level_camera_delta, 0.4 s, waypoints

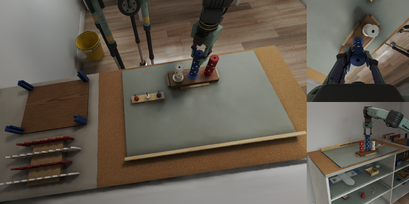R 150 501 418, 0 100 0, -73 0 69, 36. Base. Camera 682, -7 92 40, 100 8 0

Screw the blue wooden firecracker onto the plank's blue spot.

R500507500500500500490
